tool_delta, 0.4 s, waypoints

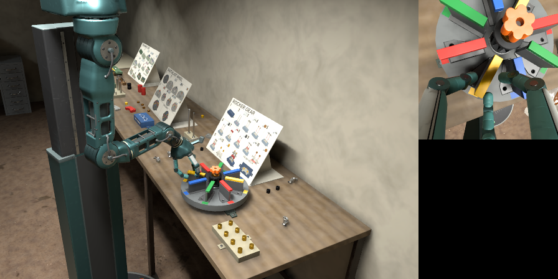R -46 781 1333, 38 92 -5, -29 7 -95, 40, tips 0 -30 152, 25 14 152, -22 13 152. Base. Camera 878, 1 42 91, 100 -3 0

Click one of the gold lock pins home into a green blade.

R557530457494496518497t500503500i498499500m500500500 B500500500
